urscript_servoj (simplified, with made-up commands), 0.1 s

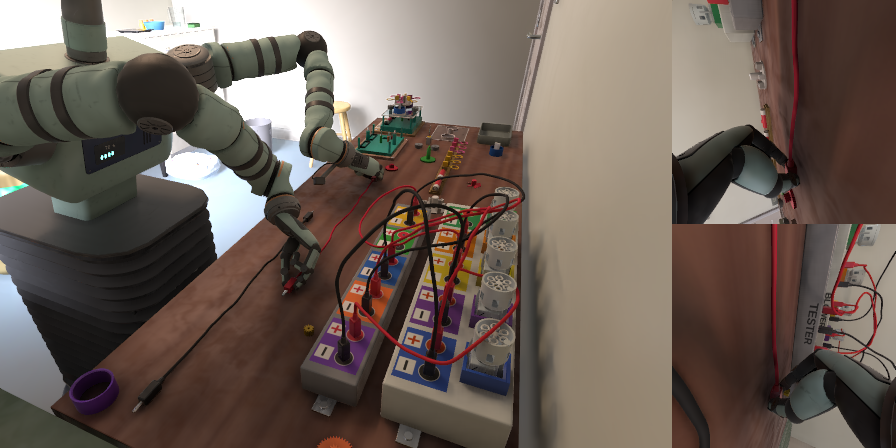R joints 121 16 -118 95 108 -118 130, 525 -75 13, 1 -76 -65, 100 0 2, 1, tips 12 30 104, 13 49 106, 6 37 55. L joints 96 77 -108 122 59 -108 104, 525 387 12, 1 75 -66, -100 0 -2, 0, tips 12 -31 104, 13 -50 105, 5 -37 57. Torso joints 128. Base. Camera 798 -531 437, -33 79 -51, 93 38 -1
right: servoj([2.1085, 0.2863, -2.0517, 1.6592, 1.8865, -2.0618, 2.2766])
right: rq_move(253)
right: set_thumb([0.012, 0.030, 0.104])
right: set_index([0.013, 0.049, 0.106])
right: set_middle([0.006, 0.037, 0.055])
left: servoj([1.6738, 1.3389, -1.8856, 2.1286, 1.0372, -1.8899, 1.8234])
left: rq_move(255)
left: set_thumb([0.012, -0.031, 0.104])
left: set_index([0.013, -0.050, 0.105])
left: set_middle([0.005, -0.037, 0.057])
set_torso([0.128])
set_base([0.000, 0.000, 0.0000])

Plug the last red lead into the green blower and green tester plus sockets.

right: servoj([2.1139, 0.2892, -2.0503, 1.6637, 1.8909, -2.0628, 2.2762])
right: rq_move(254)
right: set_thumb([0.014, 0.041, 0.101])
right: set_index([0.016, 0.036, 0.101])
right: set_middle([0.006, 0.038, 0.053])
left: servoj([1.6804, 1.3437, -1.8841, 2.1339, 1.0453, -1.8937, 1.8207])
left: rq_move(254)
left: set_thumb([0.013, -0.039, 0.102])
left: set_index([0.015, -0.041, 0.103])
left: set_middle([0.005, -0.037, 0.054])
